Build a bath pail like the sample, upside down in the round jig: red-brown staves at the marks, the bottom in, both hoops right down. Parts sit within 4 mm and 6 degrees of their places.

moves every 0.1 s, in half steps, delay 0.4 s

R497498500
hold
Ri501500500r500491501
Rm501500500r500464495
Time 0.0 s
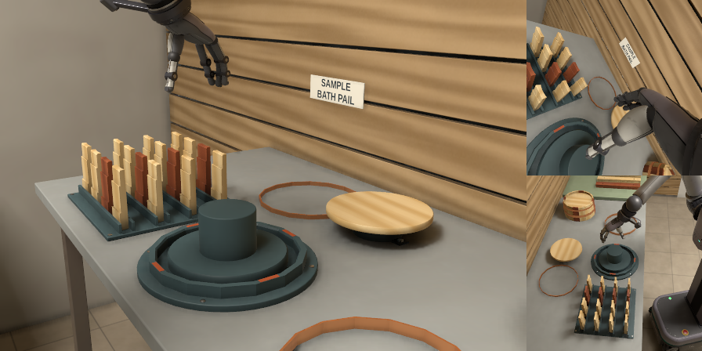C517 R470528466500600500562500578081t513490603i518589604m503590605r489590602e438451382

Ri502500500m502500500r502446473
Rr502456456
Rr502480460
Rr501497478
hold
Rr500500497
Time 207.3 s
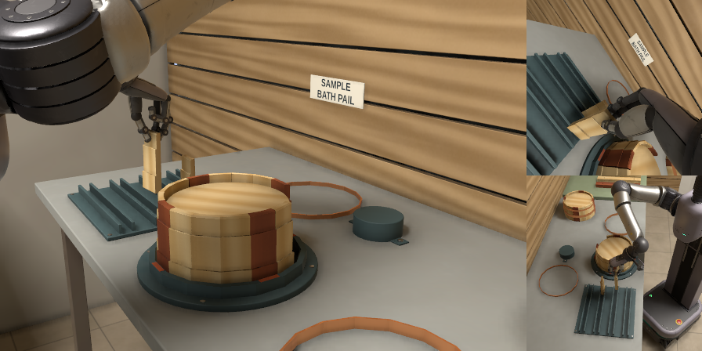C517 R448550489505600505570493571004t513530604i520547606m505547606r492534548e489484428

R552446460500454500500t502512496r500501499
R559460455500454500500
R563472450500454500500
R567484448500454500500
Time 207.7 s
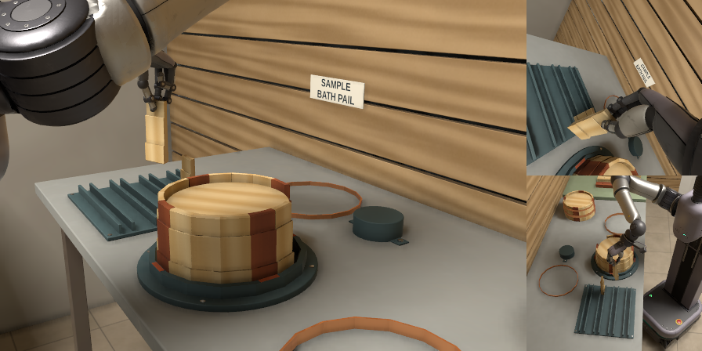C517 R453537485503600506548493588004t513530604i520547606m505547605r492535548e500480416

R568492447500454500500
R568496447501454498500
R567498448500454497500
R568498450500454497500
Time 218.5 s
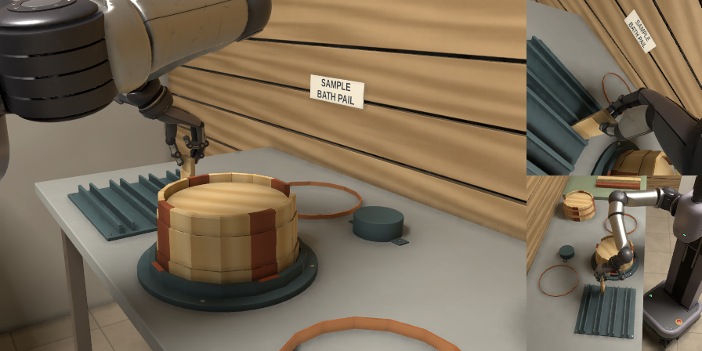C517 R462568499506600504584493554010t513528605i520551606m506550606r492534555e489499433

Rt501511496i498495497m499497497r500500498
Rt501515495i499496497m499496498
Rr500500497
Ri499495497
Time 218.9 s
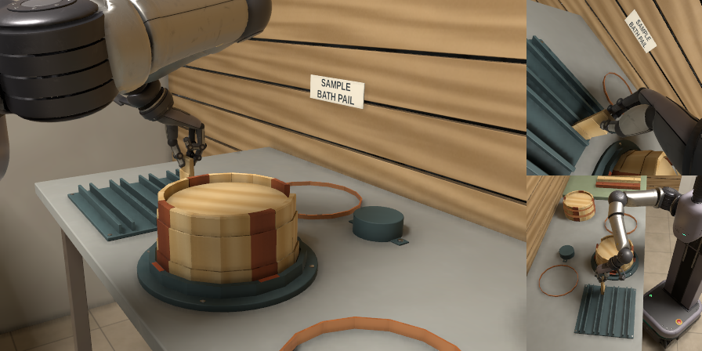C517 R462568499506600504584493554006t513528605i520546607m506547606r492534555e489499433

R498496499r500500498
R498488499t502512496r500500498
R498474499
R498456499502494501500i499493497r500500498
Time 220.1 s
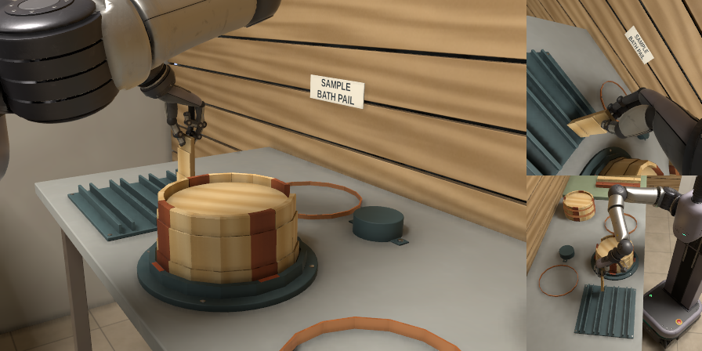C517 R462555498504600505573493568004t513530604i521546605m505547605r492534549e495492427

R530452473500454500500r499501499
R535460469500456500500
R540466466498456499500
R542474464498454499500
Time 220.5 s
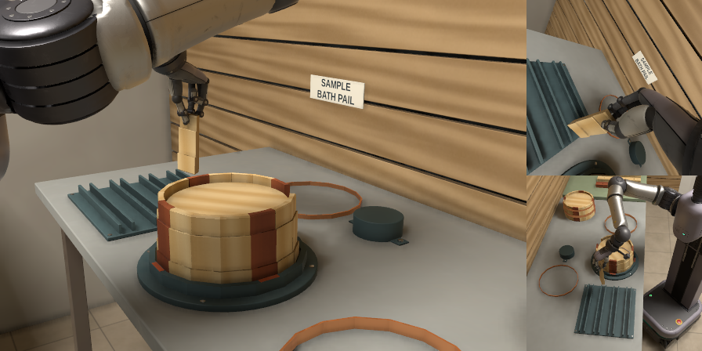C517 R465545496503600506552493585004t513530604i520547606m505547605r492535548e503489416

R544480461500454500500e541532423
R545488459500454500500e537538425
R547492461500454500500
R547494461501454498500
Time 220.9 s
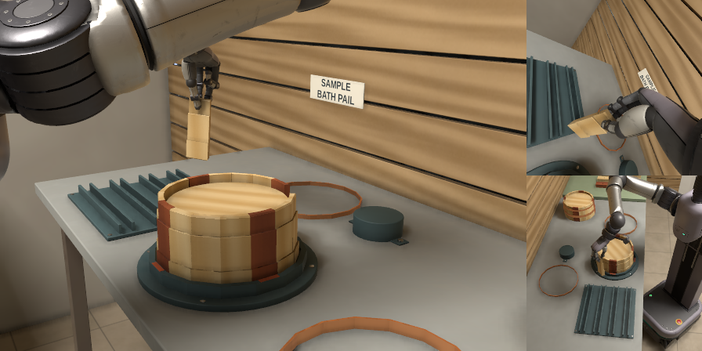C517 R472538491501600506526494596004t513530604i520547606m505547605r491536547e512490403

R547496461501454498500
R547498461500454500500
R547500461500454500500
R547500461500454500500
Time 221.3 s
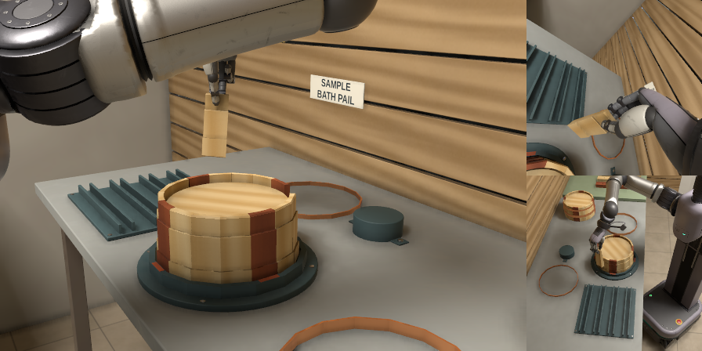C517 R480536484499600506499494600004t513530604i520547606m505547605r491536547e518496390

R547498461501454498500
R547498461501454498500
R547498461500454497500
R547500461498454499500
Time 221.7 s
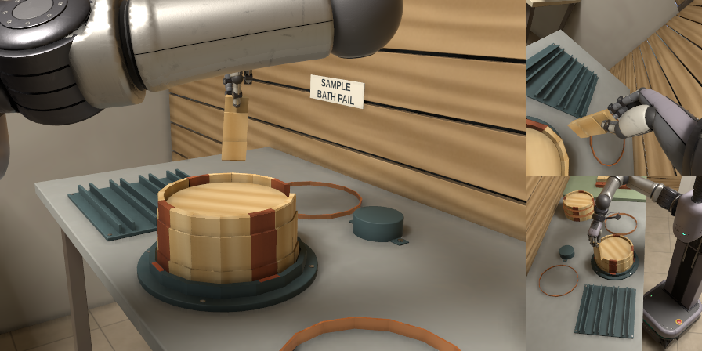C517 R489536477497600506472493596004t513530604i520547606m505547605r491536547e520501381

R546500462500452500500
R546498462500452500500
R547498461500454500500
R547498461500454500500
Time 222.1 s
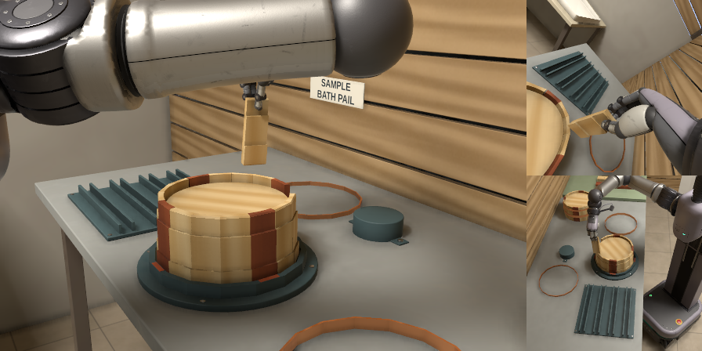C517 R497536470496600506446493584004t513530604i520547606m505547605r491536547e520504376

R547498461500454500500
R544500461501454498500
R543506460501454498500
R538518462500454500500
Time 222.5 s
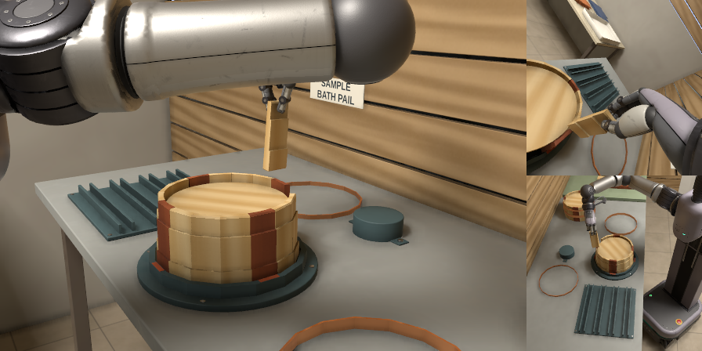C517 R506536463494600504425493566004t513530604i520547606m505547605r491536547e520505376

R533528465500454500500
R523542472498454499500
R509550479498454499500
R497556488500454500500
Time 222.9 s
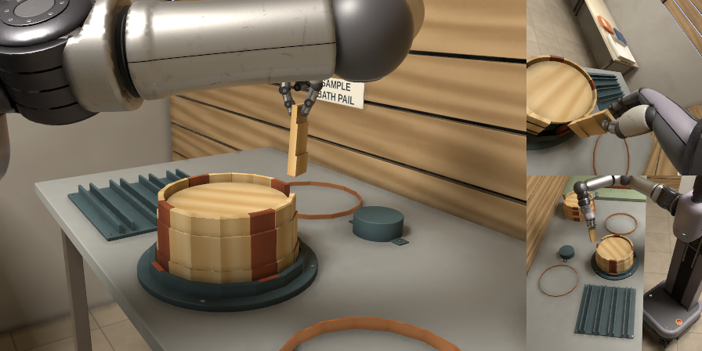C517 R514537456493600503410493542004t513530604i520547606m505547605r491536547e520504378

R489558491500454500500
R485558496501454498500
R483560496501456498500t502512496i498492497r500501500
R484556497501466498500e497514526
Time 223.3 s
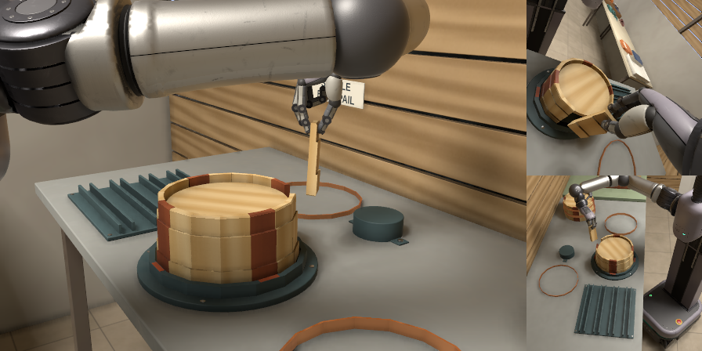C517 R518545452493600501402493516004t513530604i520547606m505547605r491536547e520504382

R484550497498480499500
R490534497
R494518498500496500500
hold
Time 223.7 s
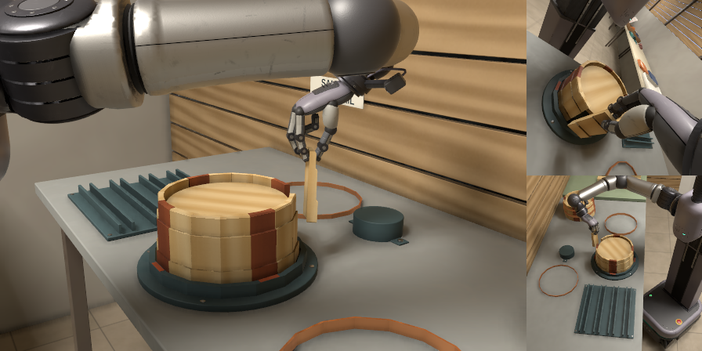C517 R516555451493600500401493488004t513530604i520547606m505547605r491536547e519505388

R497500500
hold
hold
R494500498507504503500
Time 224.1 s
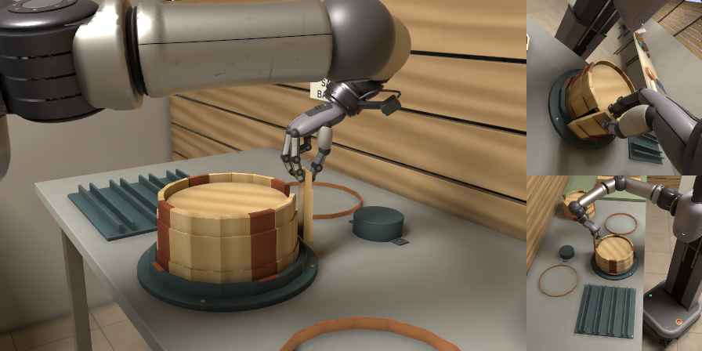C517 R515561450493600499402493482004t513530604i520547606m505547605r491537547e519507389

R491502495513506506500
R484502495
R477502494506504502500
R475502496502502501500
R483502496
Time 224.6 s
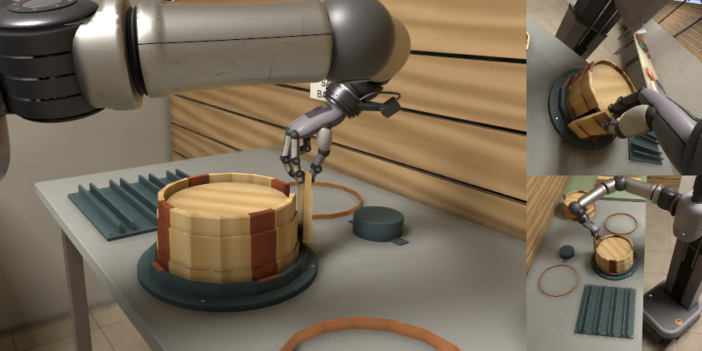C517 R514562450492600501402492483004t513530604i520547606m505547605r491537547e520507387

R490502497
hold
hold
hold
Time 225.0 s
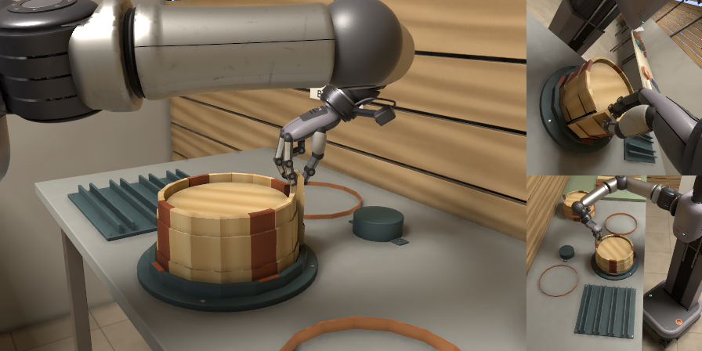C517 R511562450490599505402491485004t513530604i520547606m505547605r491537547e520508384

R497502500500498500500
R497506500
R498512499
R497514497
R491512498501500496500
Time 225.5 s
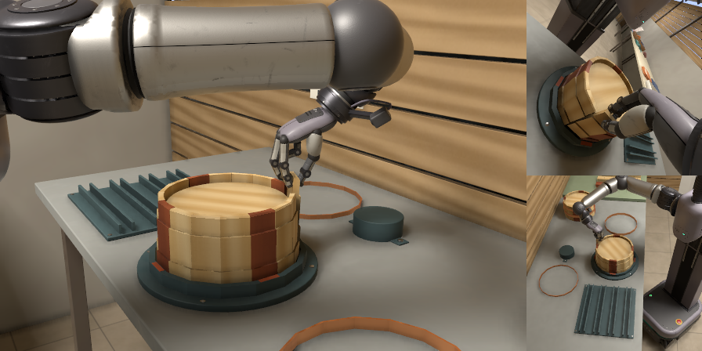C517 R510563449490599505402491484004t513530604i520547606m505547605r491537547e520508384

R488506498502500491500
R490502500502500491500
hold
R496500499501500498500
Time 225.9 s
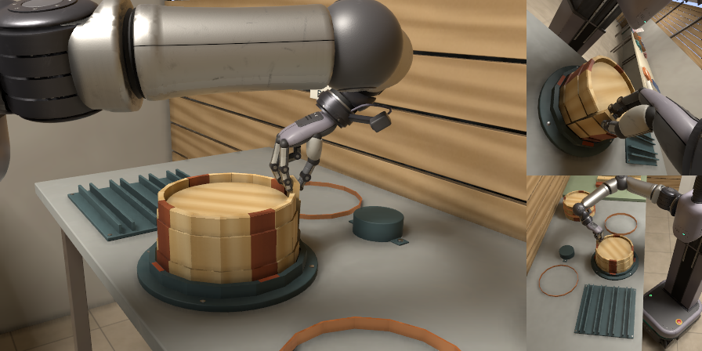C517 R510565449490599505402491484004t513530604i520547606m505547605r491537547e520508384

hold
R497498500
R497498500t501509497i499495498m500497499
R497504500t500503499i500498499m500499499
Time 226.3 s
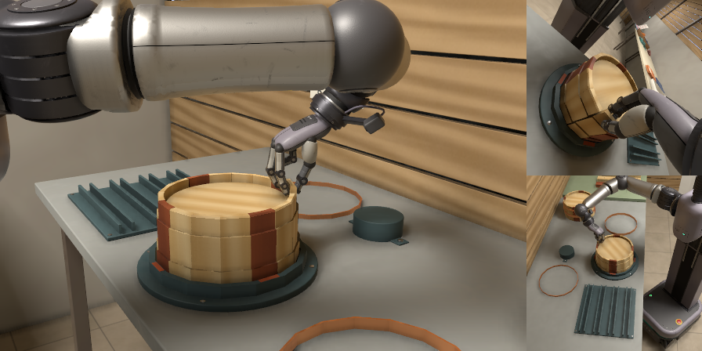C517 R509566449494600506401495484004t513530604i520546606m505547605r491537547e520508383

R497508500t500499500i500501500m500501500
R498508499t500498500i500502500m500502500
Rt500497500i500503500m500503500
Rt500496500i500504500m500504500
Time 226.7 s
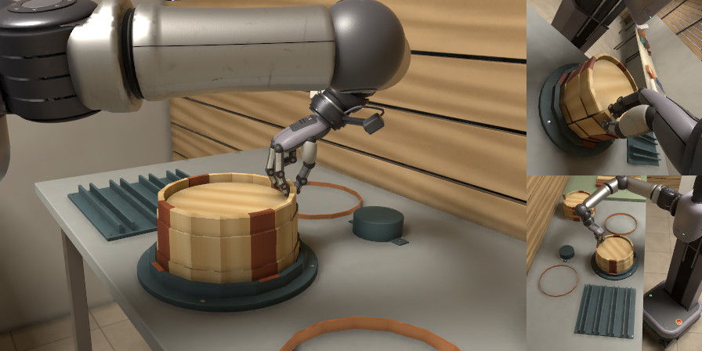C517 R509566449494600506401495484005t513529605i520547605m505547605r491537547e520508383

R497494500t500494500i500510500m500507500r500499504
R497472500t500496500i500511500m500506500r501497505
R499448502i500507500r501498505
R498434499i500501500r500499505
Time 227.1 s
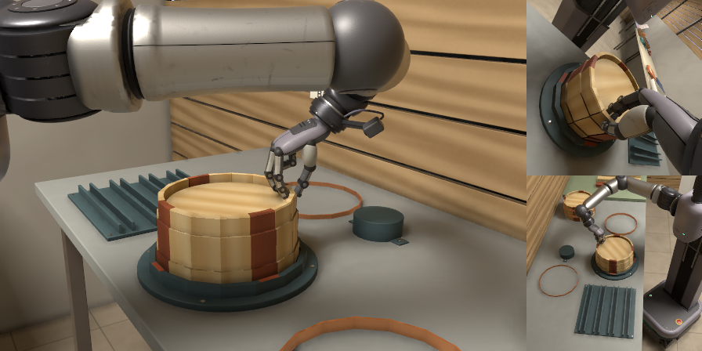C517 R509567449494600506401495484011t512526605i520549605m505550605r491537547e520508383

R498434499
R498454499i500498500
Rr500500501
hold
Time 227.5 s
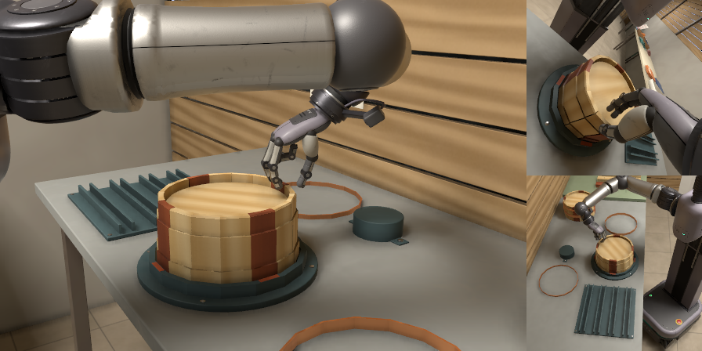C517 R509560449494600506401495484022t512522605i520558605m505556605r492534553e520507382

hold
hold
R497498500
R497496500e500508500
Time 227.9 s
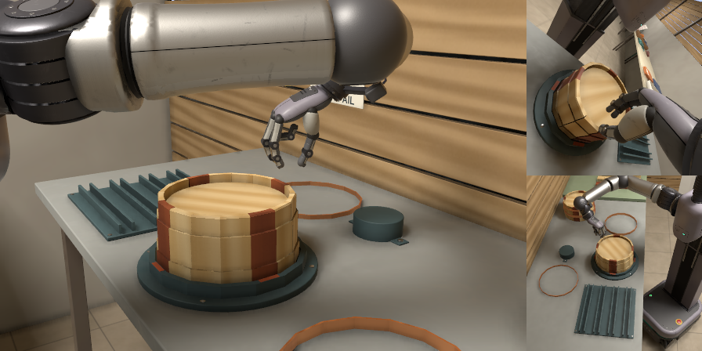C517 R509555449494600506401495484022t512522605i520557605m505556605r491534555e520506382

Re500518500
Re500528500
Re500532500
Re499534502
Re500536503
R497500500e499532502
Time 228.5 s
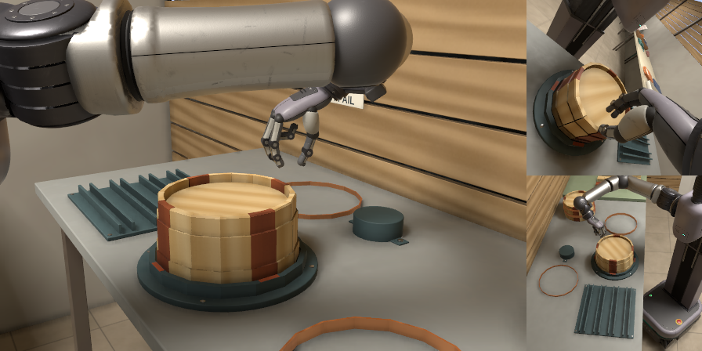C517 R509554449494600506401495484022t512522605i520557605m505556605r491534555e520509382

Re500528503
hold
R498500499
hold
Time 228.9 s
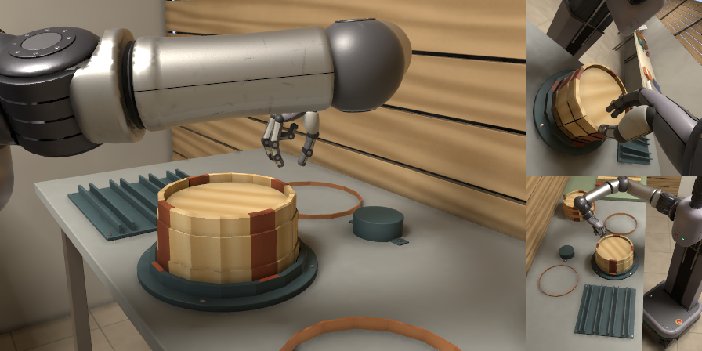C517 R509554449494600506401495484022t512522605i520557605m505556605r491534555e520515382

hold
hold
B499500498
B493507488
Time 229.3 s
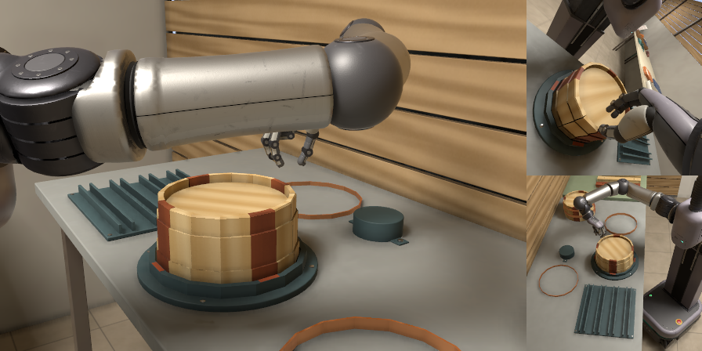C517 R509554449494600506401495484022t512522605i520557605m505556605r491534555e520517382

B484517472
B476528455
B470535443
B467539437
B467539437
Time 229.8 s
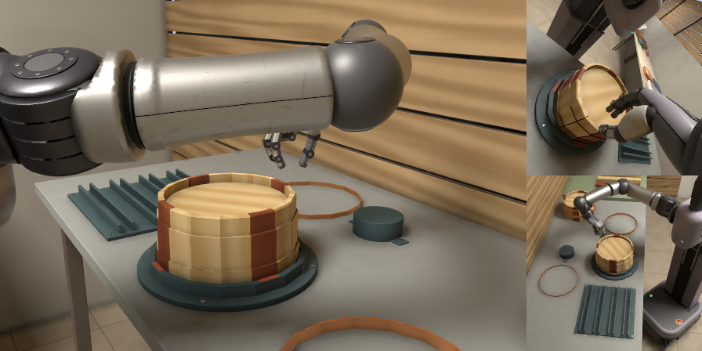C517 R510555446494600506401495486022t512522605i520556605m505556605r491534555e517517375

B470536442
B475529453
B483519468
B493508486
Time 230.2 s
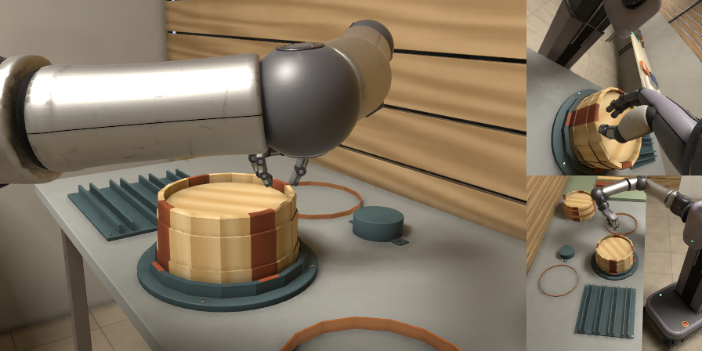C517 R502554417495600508400495504022t512522605i520556605m505556605r491534555e497517346

hold
hold
hold
hold
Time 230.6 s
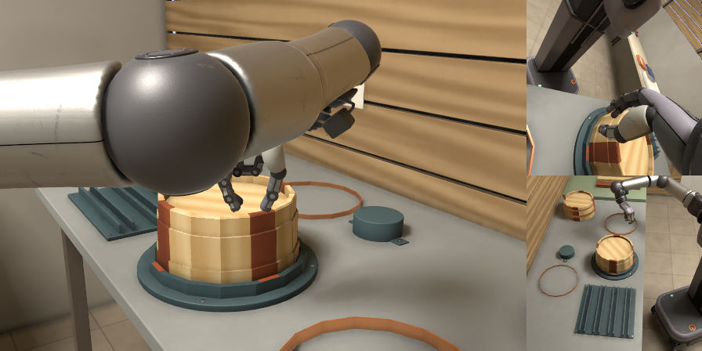C517 R494554398497600508401495516022t512522605i520556605m505556605r491534555e483517331

hold
hold
hold
R518504497500506497500
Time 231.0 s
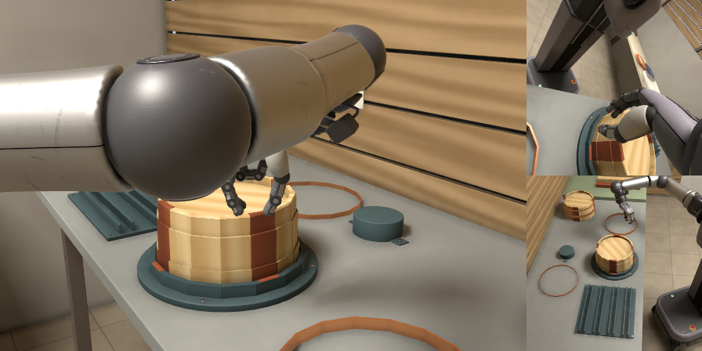C517 R495555399496600508401495516022t512522605i520556605m505556605r491534555e484517331

R536510490497512495500
R550520486495522491500
R552530486493530487500
R548540488493538484500
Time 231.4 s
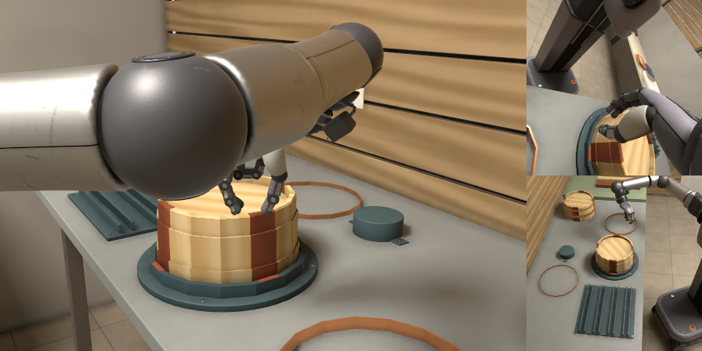C517 R495555399496600508401495516022t512522605i520556605m505556605r491534555e484517331

R539548490491540483500
R532556492488540483500
R525562494487540484500
R520564498487540484500
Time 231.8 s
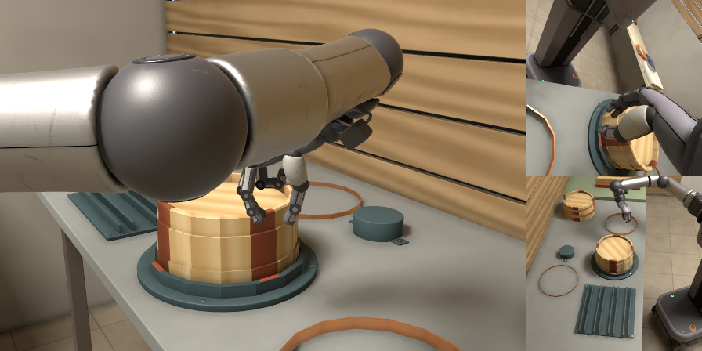C517 R504559397503600505405501530022t512522605i520556605m505556605r491534555e484518330

R514566498487540487500
R508568499487540487500
R506568499486540489500
R503568503486538489500
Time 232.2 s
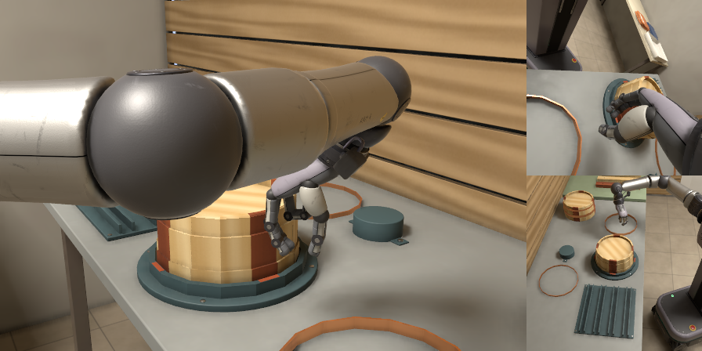C517 R510569395513599496415513552022t512522605i520556605m505556605r491534555e483520328

R502566504485536490500
R500554503489524494500
R499542502495512496500
R498524499
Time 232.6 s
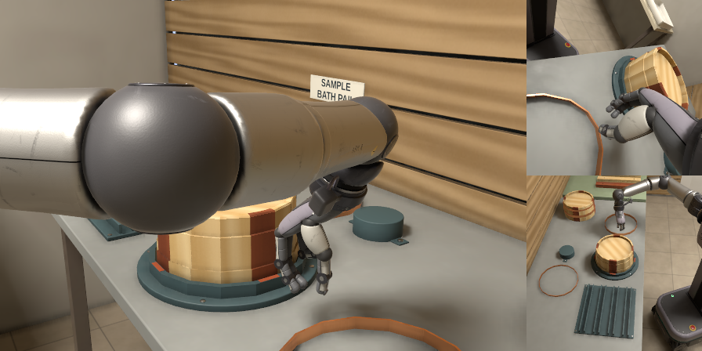C517 R512581394518597483432524569022t512522605i520556605m505556605r491534555e483521327

hold
hold
hold
R496504502t500505500i500496500m500496500
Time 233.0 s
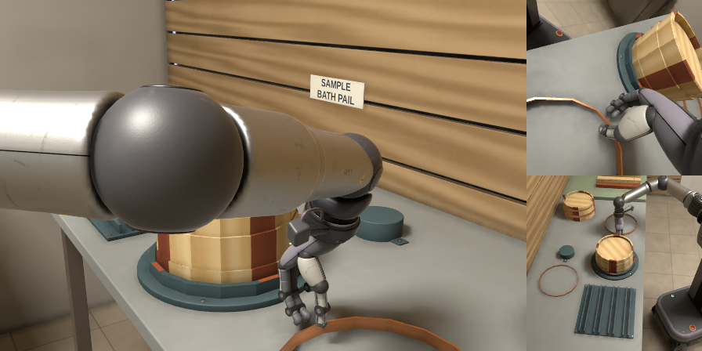C517 R513591394518595475443531576022t512522605i520556605m505556605r491534555e483522329

R494510501i500495500m500495500
R494512501t500505500i500495500m500495500
R497510500t500505500i500495500m500495500
Rt500505500i500495500m500495500
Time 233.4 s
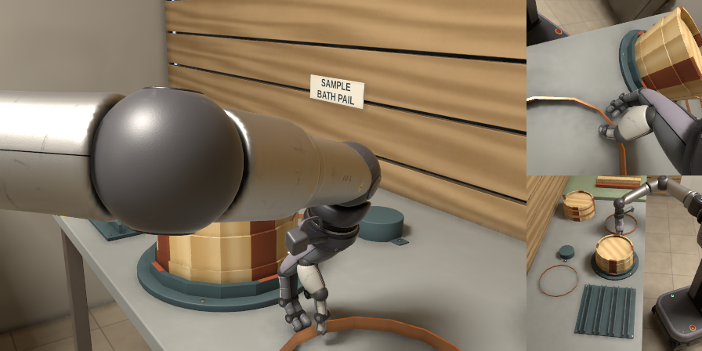C517 R513592394519595476443531576020t512523605i520556605m505556605r491534555e483522329

Rt500505500i500495500m500495500
Rt500505500i500495500m500495500
Rt500505500i500495500m500495500
Rt500503499i500499499m500499499
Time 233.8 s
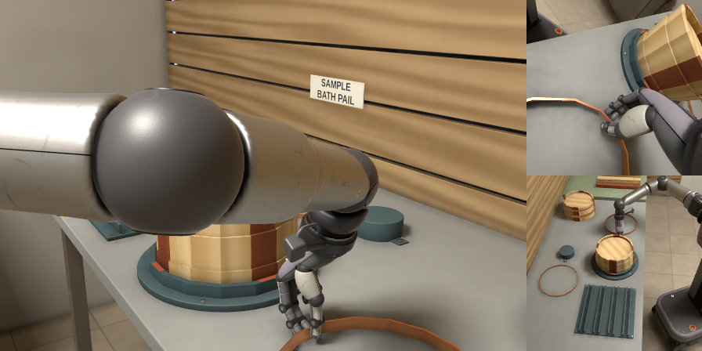C517 R512593394519595476443531576007t512529605i520549605m505549605r491534555e484522329

Rt502519491i498492496m499492495r500500499
Rt505535478i496484491m499485489r500500497
R497496500t508542467i494478487m498479485
R496484502t508541469
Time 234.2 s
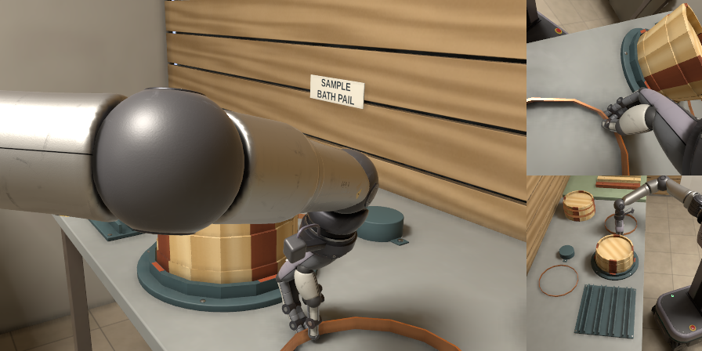C517 R512594394519595476443531576001t512532605i520545606m505545606r491534555e484522329

R496466502r500500498
R497436503498504499500r500500498
R498410506498508499500i495480488r500500498
R492388517497512497500
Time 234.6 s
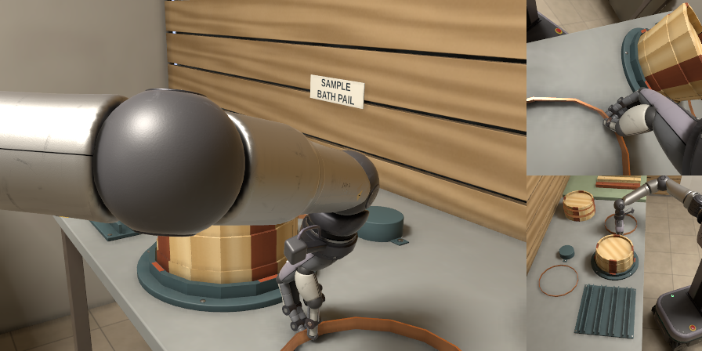C517 R512593394518595476442530576000t513535604i519544605m505545605r491534552e483522329

R487378528497514497500r500501498
R480382548497516497500
R472390567498518499500e510472542
R461412587497518500500r500501498
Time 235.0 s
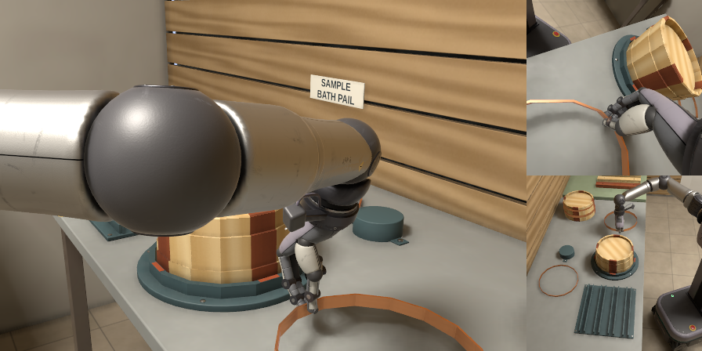C517 R512580395517595475445530578000t513534604i520543604m505545605r491534550e483520327

R456432600496518499500
R453456613497518497500
R451472619497518497500
R448486622498516499500
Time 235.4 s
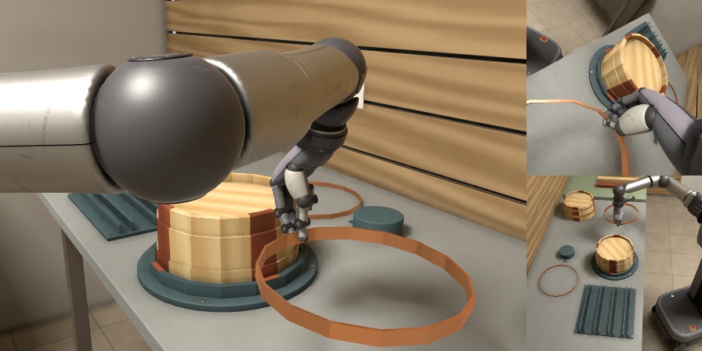C517 R508561406515595473454531583000t513534604i520543604m505545605r491535548e484516332

R447492621498516499500
R447496621498516499500e485482608
R447498621498518499500e478490611
R448498622498518499500
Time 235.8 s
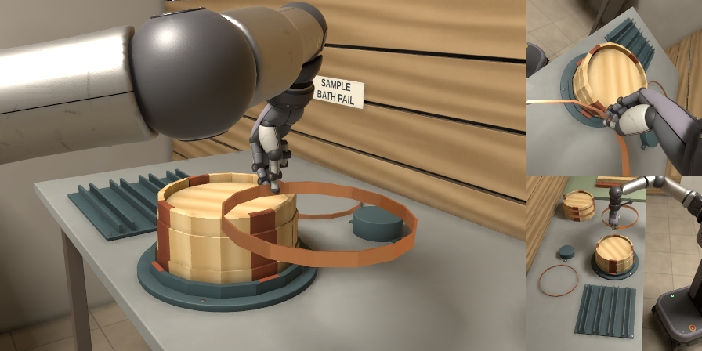C517 R499555426512595470463532587000t513534604i520543604m505545605r491536547e485509349

R448500622498518499500
R448500620500516497500
R450504614500516497500
R457508591498512499500t507541469i495481489
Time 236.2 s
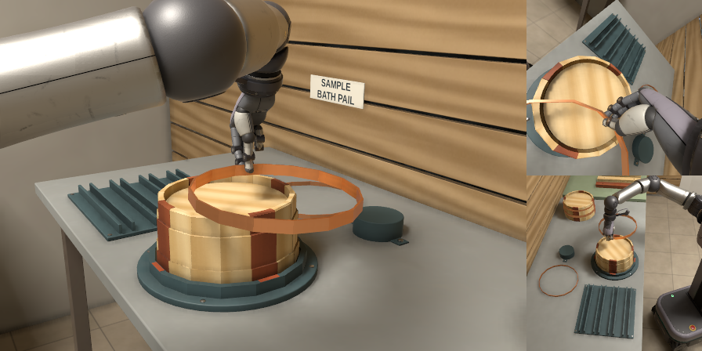C517 R490555447509595469472533590000t513534604i520543604m505545605r491536547e481507368

R468510569498508499500
R480508538
R490502515
hold
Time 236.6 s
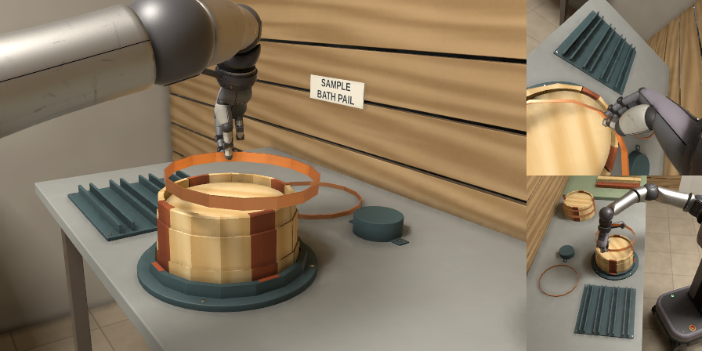C517 R482557467506594468481533593000t513534604i520543604m505545605r491536547e472507388

hold
R497496497497500497500
hold
R496496499
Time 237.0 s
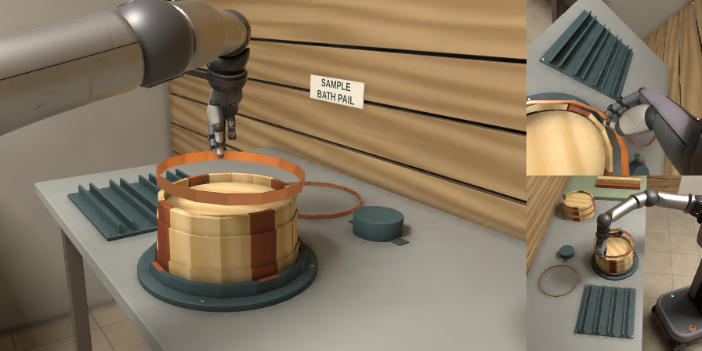C517 R480558472505595468483533593000t512534604i520543604m505545605r491536547e468508393

R496498499498502499500
R496504499507506495500
R493510497513510493500e526498464
R494508495513508493500
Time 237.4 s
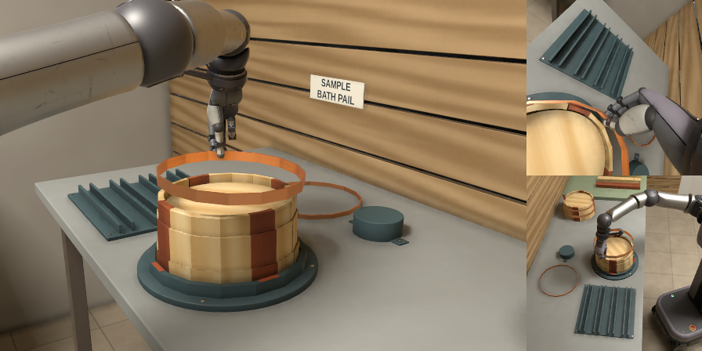C517 R480558472506594467483533593000t512534604i520543604m505545605r491536547e468508393

hold
hold
hold
R496496499
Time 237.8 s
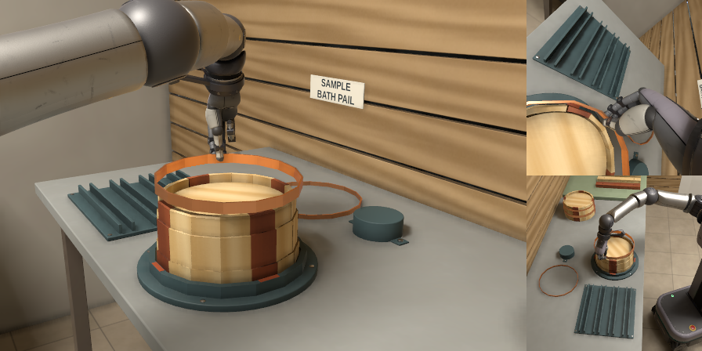C517 R479560472508596473488528595000t512534604i520543604m505545605r491536547e472508388

hold
R494496498497498500500
R494496498499498502500i495482490
R494502498502498501500
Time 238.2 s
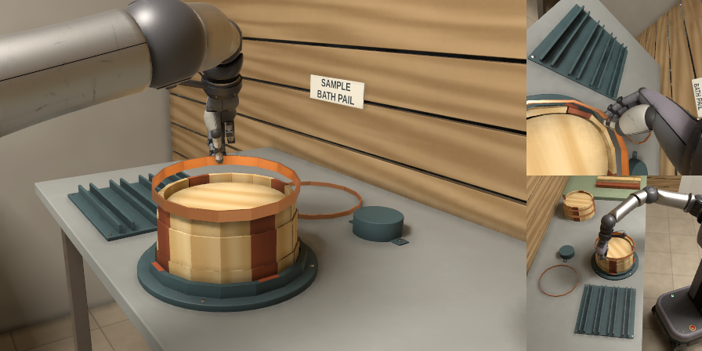C517 R479560472508596475489526596000t512534604i520543604m505545605r491536547e472508388

R495510496
R495514496503500500500
R497514497503500500500
R497510497
